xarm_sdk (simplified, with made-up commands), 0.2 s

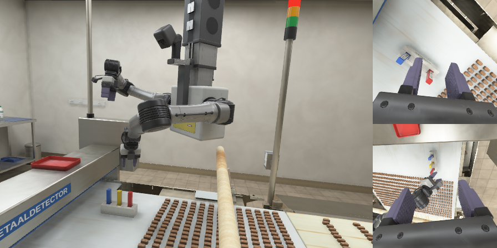R 416 -258 1460, 18 18 -97, -60 -76 -26, 74. L 363 -79 1135, -5 -33 -94, -96 26 -4, 42. Base. Camera 734 884 1515, -59 -79 -16, -80 59 6
right.set_servo_cartesian([415.9, -258.2, 1460.5, -165.2, -1.6, -38.6])
right.set_gripper_position(670)
left.set_servo_cartesian([362.6, -79.4, 1135.4, -177.4, -19.6, -106.0])
left.set_gripper_position(379)
base.move(0.0, 0.0, 0.0)

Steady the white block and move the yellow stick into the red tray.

right.set_servo_cartesian([408.3, -227.6, 1414.4, -166.7, -4.7, -39.5])
left.set_servo_cartesian([374.6, -70.4, 1124.1, -178.7, -24.0, -108.4])
